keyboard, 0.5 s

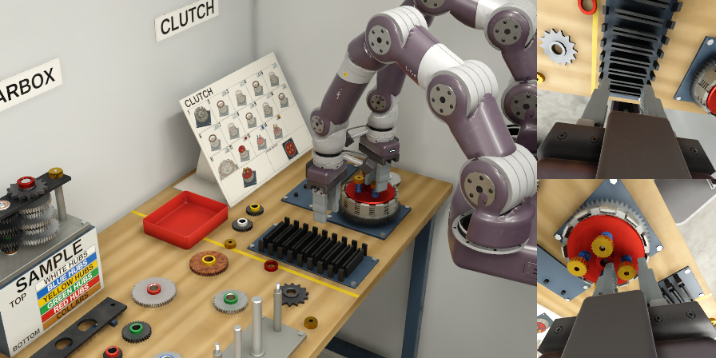R 260 905 1564, 0 100 -1, 50 0 -86, 32. L 128 884 1401, 1 100 0, 54 0 84, 45. Base. Camera 1019, 0 50 87, 100 0 0

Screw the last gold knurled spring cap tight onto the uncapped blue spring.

R> d6 r54 w20 z18
